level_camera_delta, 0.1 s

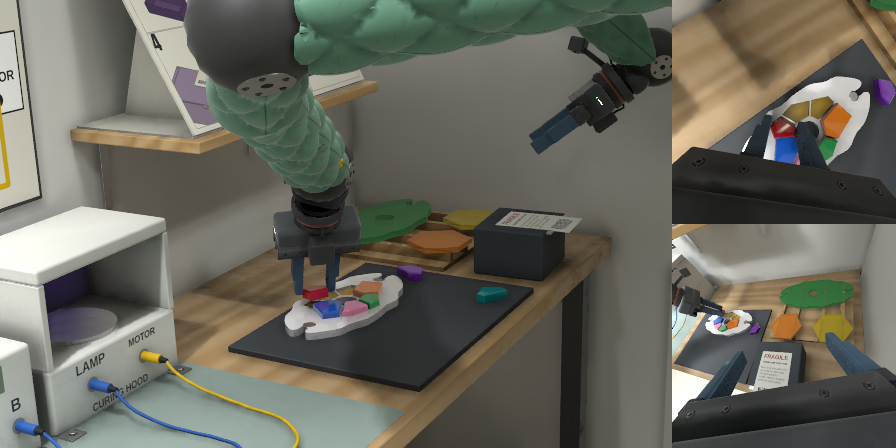R 300 390 1698, -80 59 5, 15 11 98, 110. L -51 527 1468, -8 90 43, 98 0 19, 34. Camera 578, -1 29 96, 100 4 0

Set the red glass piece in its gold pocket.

R500500500 L501505501500500500466
